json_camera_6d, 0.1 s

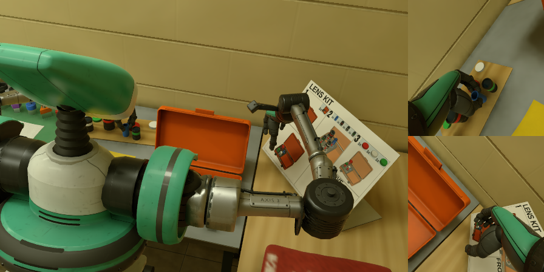R 201 7 1270, -5 80 60, -5 -61 79, 60, tips 15 9 125, 21 84 125, 4 84 125, -12 85 122, -27 87 109. L -284 -33 1510, -6 80 60, -62 45 -65, 15, tips 17 -35 123, 23 -62 124, 5 -66 125, -10 -40 59, -21 -40 54. Base. Camera 950, 5 -79 -60
{"right": {"position": [0.201, 0.007, 1.270], "rotation": [-0.998, -0.015, -0.069, -0.045, -0.605, 0.795], "gripper": 0.060, "thumb": [0.015, 0.009, 0.125], "index": [0.021, 0.084, 0.125], "middle": [0.004, 0.084, 0.125], "ring": [-0.012, 0.085, 0.122], "little": [-0.027, 0.087, 0.109]}, "left": {"position": [-0.284, -0.033, 1.510], "rotation": [0.786, 0.406, -0.466, -0.616, 0.445, -0.650], "gripper": 0.015, "thumb": [0.017, -0.035, 0.123], "index": [0.023, -0.062, 0.124], "middle": [0.005, -0.066, 0.125], "ring": [-0.010, -0.040, 0.059], "little": [-0.021, -0.040, 0.054]}, "base": [0.000, 0.000, 0.000]}

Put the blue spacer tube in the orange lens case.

{"right": {"position": [0.201, 0.007, 1.270], "rotation": [-0.998, -0.015, -0.069, -0.045, -0.605, 0.795], "gripper": 0.060, "thumb": [0.015, 0.009, 0.125], "index": [0.021, 0.084, 0.125], "middle": [0.004, 0.085, 0.125], "ring": [-0.012, 0.085, 0.122], "little": [-0.028, 0.087, 0.109]}, "left": {"position": [-0.283, -0.040, 1.505], "rotation": [0.786, 0.406, -0.466, -0.616, 0.444, -0.651], "gripper": 0.000, "thumb": [0.017, -0.047, 0.118], "index": [0.023, -0.057, 0.122], "middle": [0.005, -0.056, 0.121], "ring": [-0.010, -0.041, 0.058], "little": [-0.021, -0.041, 0.052]}, "base": [0.000, 0.000, 0.000]}
